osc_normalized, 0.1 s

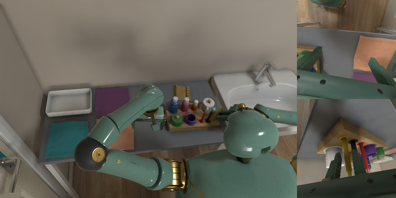R 490 -59 84, 39 60 -70, -84 54 -1, 24. L 360 313 181, 0 0 -100, 0 100 0, 110. Base. Camera -127 361 996, 61 -5 -79, -1 -100 6

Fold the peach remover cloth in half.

[-0.022, -0.033, 0.038, 0.000, 0.000, 0.000, 0.55, 0.000, 0.000, 0.000, 0.000, 0.000, 0.000, -1.00, 0.000, 0.000, 0.000]
